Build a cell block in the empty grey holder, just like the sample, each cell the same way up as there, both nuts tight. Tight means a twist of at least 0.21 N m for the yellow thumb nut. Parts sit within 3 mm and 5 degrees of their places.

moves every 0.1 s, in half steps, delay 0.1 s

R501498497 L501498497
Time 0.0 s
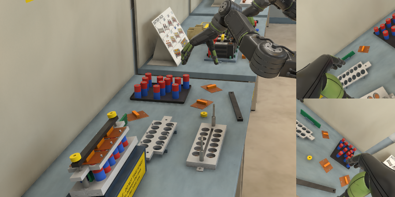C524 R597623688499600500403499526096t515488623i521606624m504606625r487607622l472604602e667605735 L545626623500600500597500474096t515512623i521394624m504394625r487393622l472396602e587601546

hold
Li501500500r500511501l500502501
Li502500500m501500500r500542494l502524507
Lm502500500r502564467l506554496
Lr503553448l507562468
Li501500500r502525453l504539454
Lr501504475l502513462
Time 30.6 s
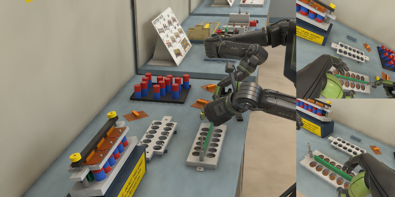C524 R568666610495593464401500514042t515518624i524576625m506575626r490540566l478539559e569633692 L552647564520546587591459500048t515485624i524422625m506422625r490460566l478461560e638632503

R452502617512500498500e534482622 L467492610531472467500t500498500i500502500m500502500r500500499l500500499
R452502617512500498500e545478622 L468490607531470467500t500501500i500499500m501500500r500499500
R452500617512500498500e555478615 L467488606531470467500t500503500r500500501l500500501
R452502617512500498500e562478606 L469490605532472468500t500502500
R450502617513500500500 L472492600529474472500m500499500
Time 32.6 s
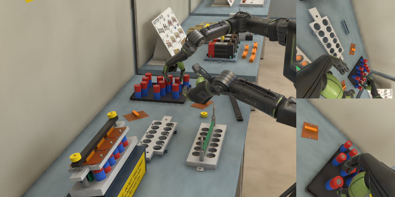C524 R524678713500600500401500514043t515518624i524576625m506576626r490540566l478539559e611623755 L536642609493500600562422504046t515484624i524423625m507423625r490460566l479461560e616637517

hold
hold
hold
R503496495 L503498497
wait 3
R506504498
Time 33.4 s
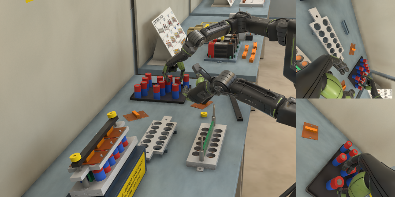C524 R524678712500600500401500514043t515518624i524576625m506576626r490540566l478539559e611623754 L536642609493500600562422504046t515484624i524423625m507423625r490460566l479461560e616637517

R508512499
R508526499
R506532500t500507500i500494500m500494500
R504528499t500513500i500488500m500488500
R502518499i500488500m500487500
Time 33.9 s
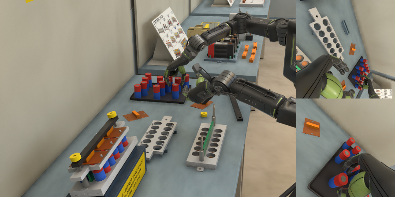C524 R525684713500600500401500514037t515521624i524573625m506573626r490540566l478539559e612624755 L537642609493500600562422504046t515484624i524423625m507423625r490460566l479461560e616637517

Rt501504499i500498499m500498499 L503498497
R504502499t502515496i499495498m500494497r500500498l501501499
Rt503527490i498490496m500490494r500500497l501501497
Rt503530489i498486496m500486494
Rt503530488i498484495m500485494r500500497
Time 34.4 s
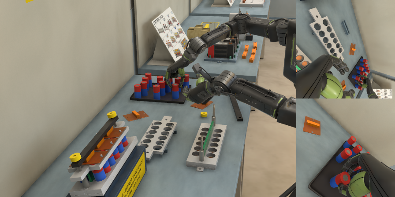C524 R525686712500600500401500514024t515528624i524567625m506567625r490540564l479540557e611625754 L537642608493500600562422504046t515484624i524423625m507423625r490460566l479461560e617637517

R502496499r500500497l500500498
R502482499l500500498
R501462497m499484494r500500497l500501498
R501432497
R503408495498502501500r500501497l500501498
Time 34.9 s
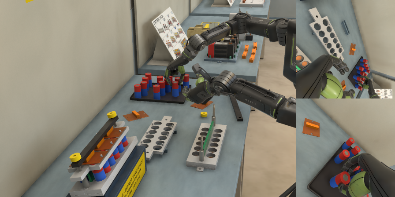C524 R525681713500600500401500515024t515529624i524567625m506567625r490540560l479540554e612624755 L536642609493500600562421504046t515484624i524423625m507423625r490460566l479461560e616637517

R504404486493504498500
R506418473485506494500
R505440452473510488500t503528489m499485494r500501498l500501498
R508460434463512483500e472490486
R509470425458514480500
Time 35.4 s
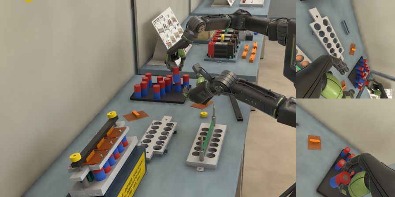C524 R526662706504599488402506519024t515529624i524567625m506567625r490541557l478541552e610621754 L537642608493500600562422504046t515484624i524423625m507423625r490460566l479461560e617637517

R510474423456516481500r499502499
R512478422454518482500
R512476422454518482500
R512478420453516480500
R512478420455516479500
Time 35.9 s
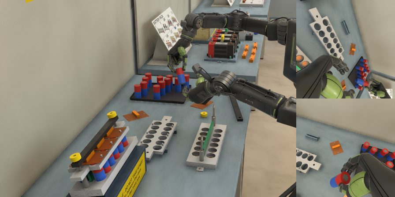C524 R529655682516581444410535525024t515529624i524567625m505567625r490543556l478542551e604621751 L537642608493500600562422504046t515484624i524423625m507423625r490460566l479461560e617636517

R512480420456516481500
R514480420454516482500e486508490
R514480420453516480500e489510491
R515480419453518480500e489512491
R513480418456518481500
